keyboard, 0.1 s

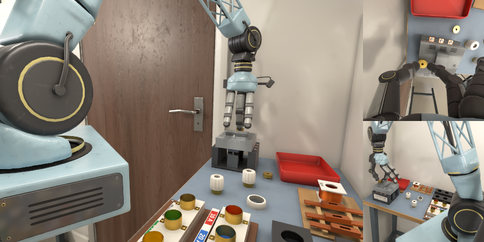R 210 124 703, -1 100 -3, -35 -3 -94, 17, tips 0 -21 176, 30 125 157, 0 19 178, -30 125 157. Camera 264, 0 17 99, 100 0 0

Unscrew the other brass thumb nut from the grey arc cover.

> f1 w1 e8 x9 thumb 0 2 0 middle 0 -2 0
